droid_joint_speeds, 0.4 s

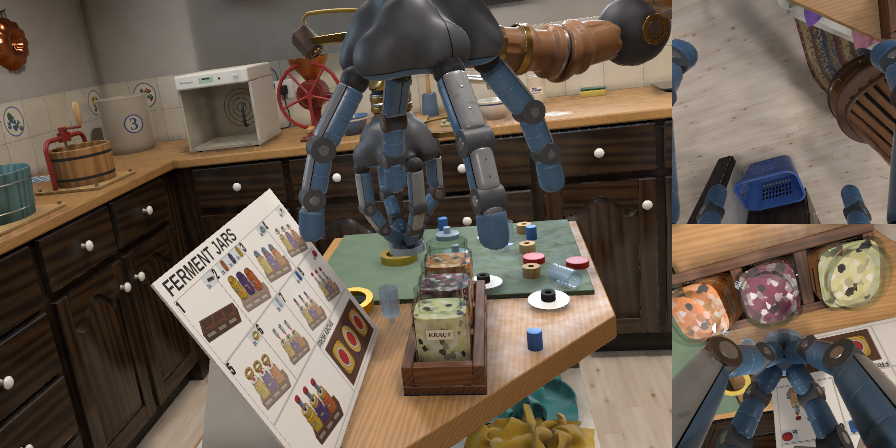R joints -1 10 -2 92 0 -102 -2, 613 -216 192, 0 0 -100, 100 9 0, 11, tips 0 -14 179, 14 0 179, 0 16 178, -16 0 179. L joints -12 27 10 89 -5 -116 90, 712 192 344, 0 0 -100, 0 -100 0, 195, tips 0 110 179, 110 0 179, 0 -110 179, -110 0 179. Torso joints 690. Base. Camera 912 736 491, -19 -94 -26, -96 24 -14

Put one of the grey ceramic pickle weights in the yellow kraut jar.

[-0.28, 0.06, -0.15, -0.12, 0.04, 0.07, 0.46, 1.00, 0.000, 0.000, 0.000, 0.000, 0.000, 0.000, 0.000, 0.000, 0.000, 0.000, 0.000, 0.000, 0.00, 0.00, 0.00, 0.00, 0.00, 0.00, 0.00, 0.00, 0.000, 0.000, 0.000, 0.000, 0.000, 0.000, 0.000, 0.000, 0.000, 0.000, 0.000, 0.000, 0.000, 0.000, 0.000, 0.000]
